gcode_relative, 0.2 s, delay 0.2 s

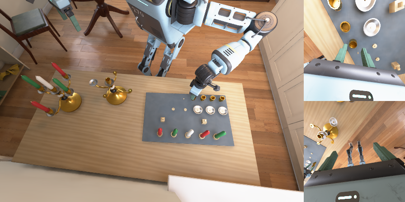R 489 -93 405, 0 0 -100, 0 -100 0, 110. L 215 518 81, 0 2 -100, 99 11 0, 43. Base. Camera 659 614 837, -29 -31 -91, -69 72 -3

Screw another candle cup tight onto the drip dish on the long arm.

T2 G91 G1 X-3.0 Y0.7 Z-17.0
